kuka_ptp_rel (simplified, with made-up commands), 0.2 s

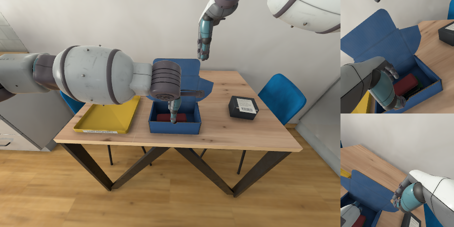R joints 139 40 -80 107 72 -90 64, 769 -85 1095, 0 1 -100, 100 1 0, 0, tips 21 50 153, 30 65 155, 6 63 154. L joints -50 142 84 124 51 -85 91, 686 20 868, 4 0 -100, -100 -3 -4, 62, tips 22 -17 153, 30 -99 155, 5 -98 154. Torso joints 288. Base. Head 4 42. Camera 259 5 1244, 74 5 -67, 7 -100 0

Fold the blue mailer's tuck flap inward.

R: PTP_REL {A1 0.73, A2 -5.02, A3 -0.27, A4 -4.48, A5 -0.25, A6 -0.17, A7 0.32}
R: GRIP(0.5)
L: PTP_REL {A1 0.09, A2 -3.46, A3 -1.30, A4 6.69, A5 -3.67, A6 -1.77, A7 3.06}
L: SET_thumb({thumb_x -1.1, thumb_y -0.4, thumb_z 0.0})
SET_torso({t1 -0.9})
